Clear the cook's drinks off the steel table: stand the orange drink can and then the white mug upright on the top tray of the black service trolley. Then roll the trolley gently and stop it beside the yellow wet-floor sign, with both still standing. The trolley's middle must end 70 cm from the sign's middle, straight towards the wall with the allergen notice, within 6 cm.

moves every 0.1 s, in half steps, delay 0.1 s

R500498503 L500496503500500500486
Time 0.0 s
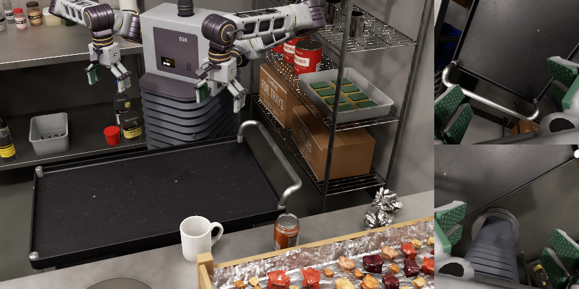C533 R407674609500600500413500549112e356632695 L498671566500600500413500550112e569628636

R507498510500502503500 L504490495496498501500
R518498521498504507500 L511478482490496503500
R536498536495508516500 L526466464481492504500
R552498551494512522500 L538460447475486506500
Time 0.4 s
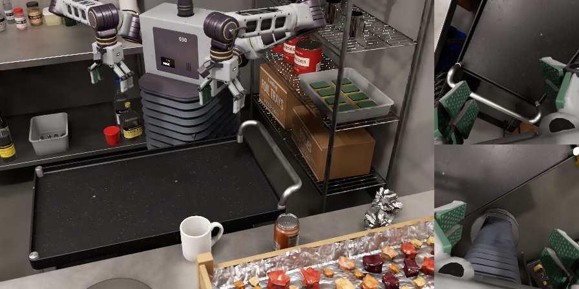C533 R409674612496600499414497551112e356631696 L499668563499600495412501548098e570629636

R565500562492514526500 L546468434469484508500
R569500564491516529500e550454503 L548482430466484508500
R570502565493516528500e562452500 L548500427465484506500
R570502565493516528500e569456496 L548514427463482507500
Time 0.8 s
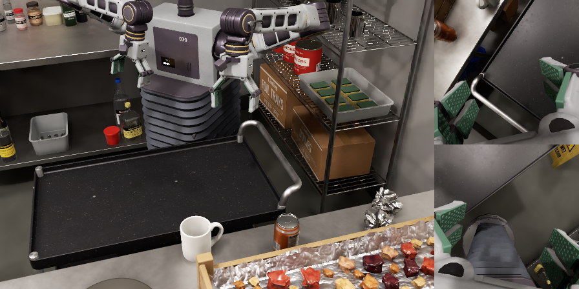C533 R423675624476597494422484561112e363623698 L509663548495596473407506537098e574631638

R567500565493516528500e575462494 L548528427464482509500
R566500563493514528500e580466494 L547540429464484509500
R555500554495512524500e570474494 L547552429463484507500
R538500539496510515500e555482494 L545562430463484507500
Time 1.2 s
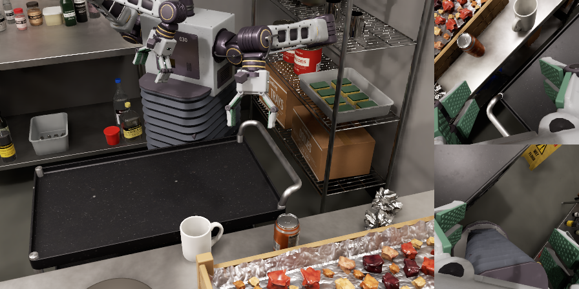C533 R438676637456589493434473570112e378613698 L520671532495586449403507523098e582641639

R519498523499506508500e532492496 L541568430466484508500
R505498511 L538574433468484506500
L534576435468484506500
L534578438468486506500
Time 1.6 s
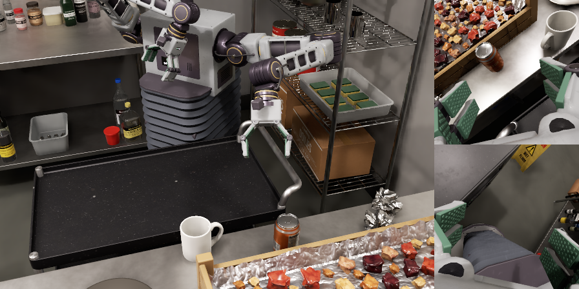C533 R442676641450586493438470573112e386611698 L529686516498572430401506510098e588656638

L534578441468486506500
L530576443470486507500
L523564453475488506500e483476483
L515548467481492504500
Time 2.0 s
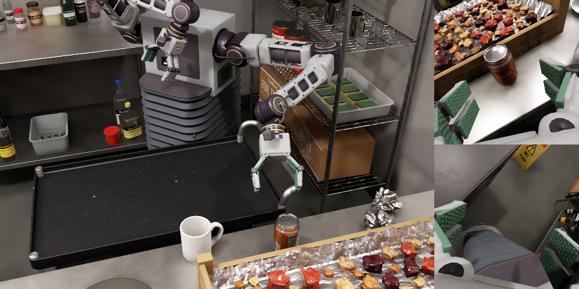C533 R442676641450587494438470573112e386611698 L536703503503555417400502498098e588665637

L507530480487496502500
L502514493
L500500503496500501500
hold
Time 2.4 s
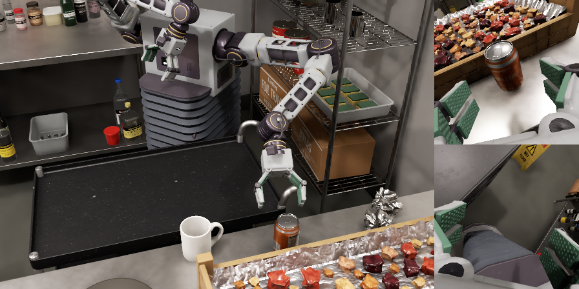C533 R442676641450587494438470573112e386611698 L537709498504549413400500495098e586662634

L501496504
R500498503
hold
R499496506 L500494507
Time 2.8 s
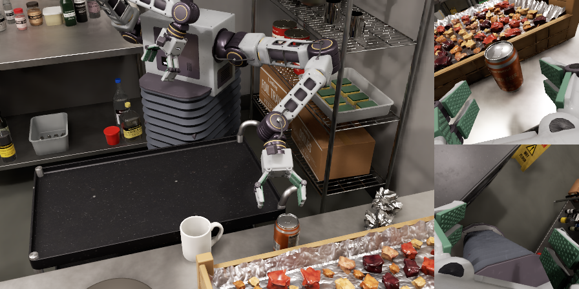C533 R442676641450587494438470573112e386611698 L537709498504548413400500495098e586663634

L500492507
hold
hold
hold
L503504488
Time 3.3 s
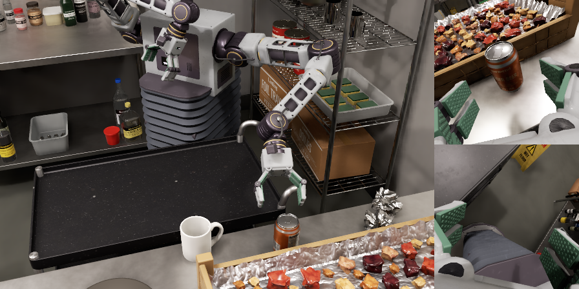C533 R442676641450587494438470573112e386611698 L537708499504548413400500495098e586663635

L503512470
L503518456503500500500e440436455
L503520446e422430448
L503518443e417448444
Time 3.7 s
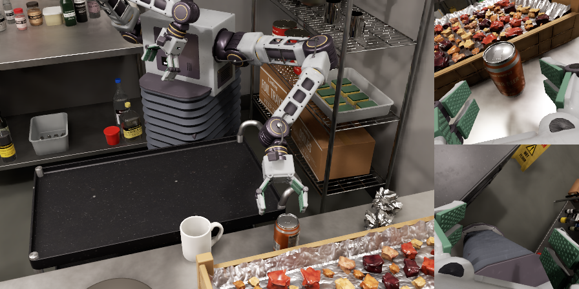C533 R442676641450587494438470573112e386611698 L538712493504549413400500495098e580656630

L501514447e426476450
L502510452
L502508459
L500506470
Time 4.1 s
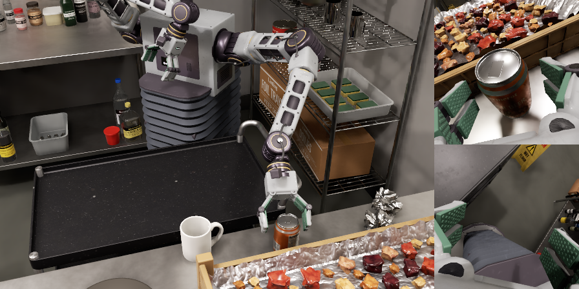C533 R442676641450587494438470573112e386611698 L539716480504550413400500495098e565649620

L499500486
hold
hold
L499494506500500500460
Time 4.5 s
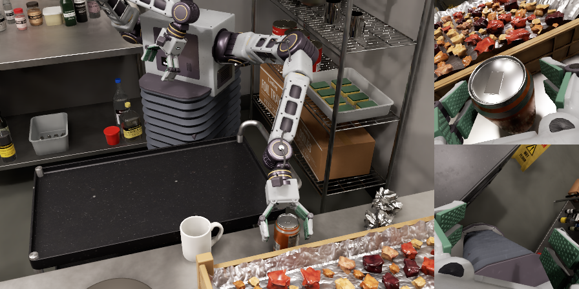C533 R442676641450587494438470573112e386611698 L539718476504550413400500495098e561649616

hold
hold
hold
hold
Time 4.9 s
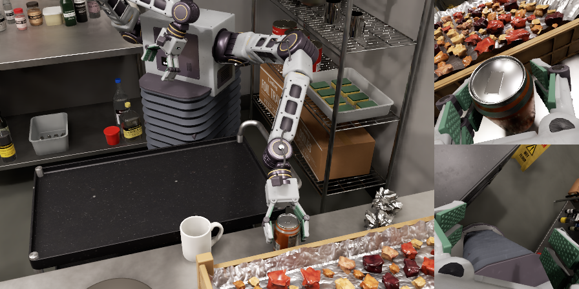C533 R442676641450587494438470573112e386611698 L539718476504550413400500495067e561649616

hold
R500498503499500498500 L499492506499502498500
R504498502499498491500 L496478508499508498500
R511500502499494486500 L492462516500516500490
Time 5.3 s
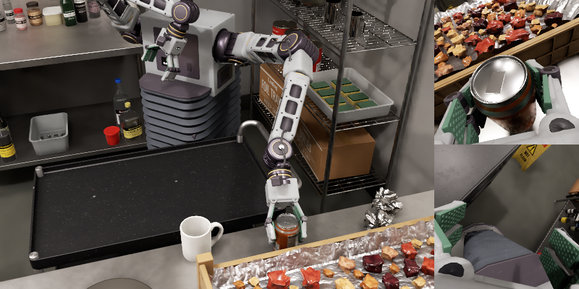C533 R442676641451587493438471573112e385611698 L539717476503550413400501496065e561649617

R516500501497490480500 L482448530500522500500e528482524
R516502501498490477500 L475442543498526501500e542488534
R517502500498490474500 L467442554498526501500e543488538
R520504500498490474500 L462450563500526500500e551502542
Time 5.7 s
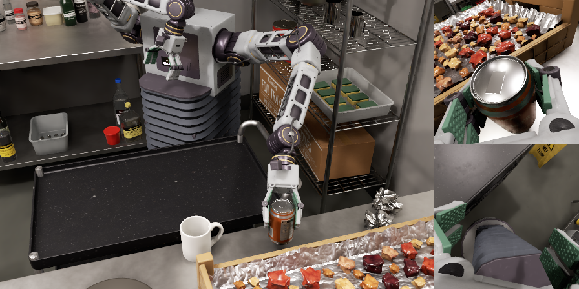C533 R445677640466593490430482569112e380612698 L535708482489549414401500513064e568646623

R520504497497490472500 L456456569502524499500e562528544
R519504499498490474500 L458464568500522500500e563550538
R514502499498490477500 L460472561500520500500e554566530
R514502499497490480500 L464478556500518500500e545576524
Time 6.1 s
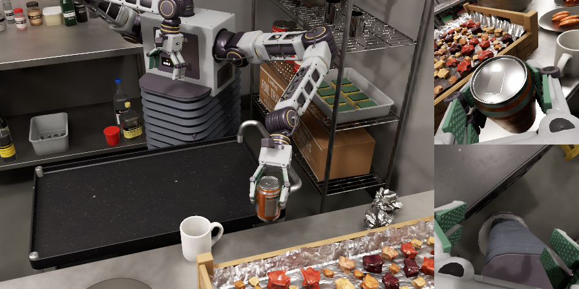C533 R450678639485598487422496563112e372617698 L526700495475550417404500529064e581651633

R514502499499492481500 L466480555500516500500e537590520
R513500501499494481500 L467484554498514501500e529600519
R511500502500494483500e486520498 L469488550501512502500e515606511
R510502503498494484500e481518494 L468488551501514502500e507602510
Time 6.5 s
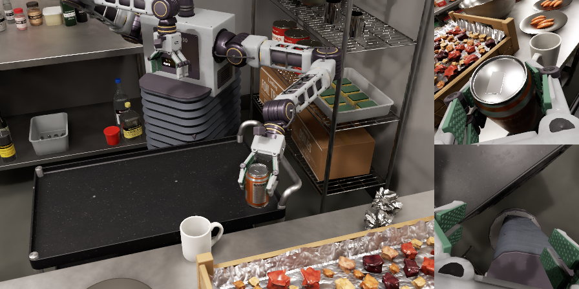C533 R453679639499599485419508559112e366621697 L520698505466550420408500539064e590670638

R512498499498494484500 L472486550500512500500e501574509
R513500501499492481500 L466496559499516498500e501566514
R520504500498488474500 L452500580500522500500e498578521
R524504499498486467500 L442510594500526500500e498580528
